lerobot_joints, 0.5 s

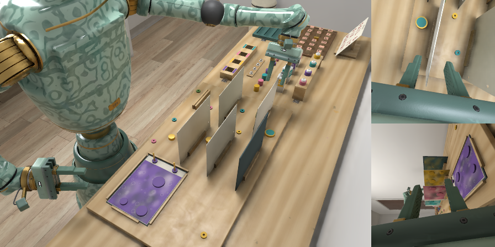R joints -47 18 27 129 141 -47 -13, 296 -299 132, 85 52 -5, 9 -24 -97, 40. L joints 78 34 -46 41 122 -122 -46, 613 346 169, -1 -42 -91, -100 0 1, 41. Torso joints 325. Base. Camera 820 -576 813, -39 61 -69, 86 52 -3
{"right_j1.pos": -47.1, "right_j2.pos": 18.1, "right_j3.pos": 27.2, "right_j4.pos": 128.6, "right_j5.pos": 141.1, "right_j6.pos": -46.9, "right_j7.pos": -12.9, "right_grip.pos": 37, "left_j1.pos": 78.2, "left_j2.pos": 34.2, "left_j3.pos": -45.8, "left_j4.pos": 41.1, "left_j5.pos": 122.0, "left_j6.pos": -122.4, "left_j7.pos": -45.8, "left_grip.pos": 37, "t1.pos": 324.7, "forward.pos": 0.0, "left.pos": 0.0, "turn_left.pos": 0.0}

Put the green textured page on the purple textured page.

{"right_j1.pos": -34.4, "right_j2.pos": 26.1, "right_j3.pos": 30.6, "right_j4.pos": 133.9, "right_j5.pos": 143.0, "right_j6.pos": -58.0, "right_j7.pos": -19.9, "right_grip.pos": 37, "left_j1.pos": 77.8, "left_j2.pos": 32.9, "left_j3.pos": -45.5, "left_j4.pos": 38.2, "left_j5.pos": 119.8, "left_j6.pos": -120.4, "left_j7.pos": -49.0, "left_grip.pos": 3, "t1.pos": 324.8, "forward.pos": 0.1, "left.pos": 0.0, "turn_left.pos": 0.0}
